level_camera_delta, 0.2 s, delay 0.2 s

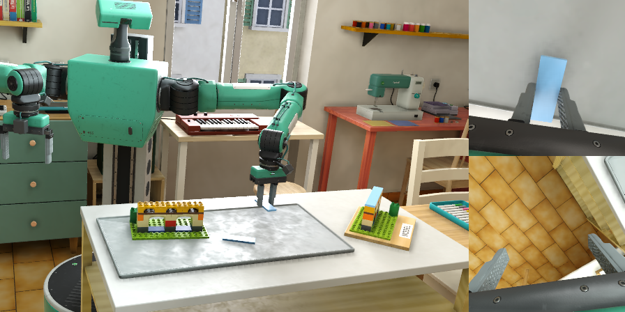R -528 514 1492, 0 100 0, 100 -1 -9, 110. L 165 678 1719, 1 100 -1, -91 0 -42, 31. Base. Camera 1514, 3 29 96, 100 -9 0

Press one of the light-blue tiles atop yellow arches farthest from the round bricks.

R500500500 L454452467500466500469 B500500500
